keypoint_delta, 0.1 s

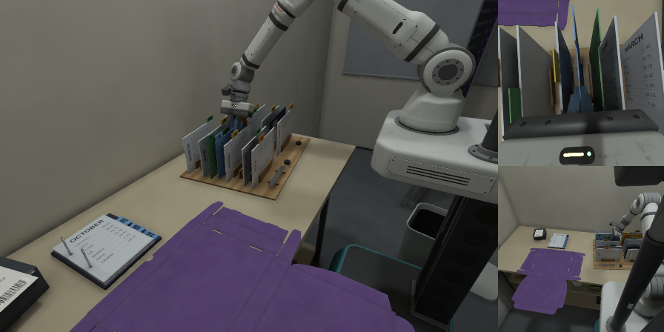R -71 397 899, -18 91 -38, -91 -1 41, 1. Base. Camera 535, -1 51 86, 100 3 0

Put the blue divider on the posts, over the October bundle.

R501454500498500500506501497
